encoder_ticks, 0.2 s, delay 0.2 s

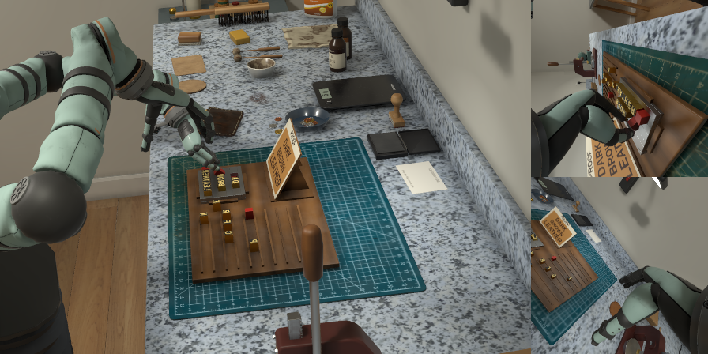R joints 115 83 -60 120 134 -115 103, 419 -206 326, 0 0 -100, 100 0 0, 81, tips 13 -10 103, 18 89 104, 3 90 105. L joints 58 72 -50 106 113 -45 -67, 547 193 55, 63 -11 -77, 17 98 0, 7, tips 13 -25 104, 13 -54 105, 6 -37 62. Torso joints 237. Base. Camera 260 -1457 952, 20 85 -49, 96 -27 -6
3355,2998,1370,3413,3571,738,3217,81,13,-10,103,18,89,104,3,90,105,2703,2867,1474,3251,3336,1534,1289,7,13,-25,104,13,-54,105,6,-37,62,237,0,0,2048

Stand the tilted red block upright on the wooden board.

3355,2998,1370,3413,3571,738,3217,81,13,-10,103,18,89,104,3,90,105,2695,2860,1470,3246,3330,1536,1285,8,13,-24,105,13,-54,105,5,-37,62,237,0,0,2048
